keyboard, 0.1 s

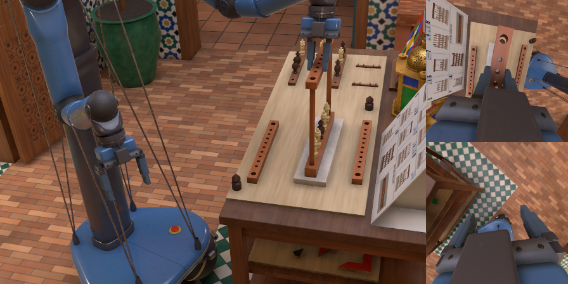R -295 923 1202, 16 96 -25, -84 0 -54, 94. L 211 716 1390, -11 94 -32, -95 0 32, 28. Base. Camera 1890, -5 55 83, 100 8 0

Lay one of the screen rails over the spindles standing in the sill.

L> f3 w1 x28
